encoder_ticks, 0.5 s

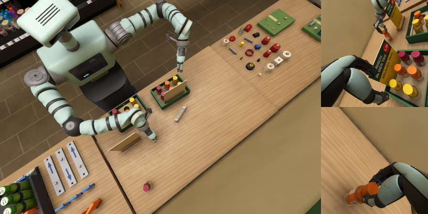R joints 92 17 -76 71 74 -89 105, 595 73 102, 0 1 -100, 100 0 0, 24, tips 13 19 105, 18 55 106, 3 56 105. L joints -17 85 44 115 132 -87 8, 380 421 242, 0 0 -100, -81 58 0, 45, tips 12 -10 104, 17 -68 106, 4 -68 105. Torso joints 219. Base. Camera 743 86 956, -30 14 -95, 58 81 -6
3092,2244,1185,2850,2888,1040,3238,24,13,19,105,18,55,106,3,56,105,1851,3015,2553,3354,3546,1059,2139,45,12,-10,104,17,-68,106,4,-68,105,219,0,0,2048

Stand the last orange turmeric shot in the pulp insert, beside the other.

3147,2343,1281,2917,3017,1108,2885,8,14,37,100,18,43,102,3,49,103,1851,3014,2551,3354,3544,1061,2138,45,12,-11,104,17,-68,106,4,-69,105,220,0,0,2048
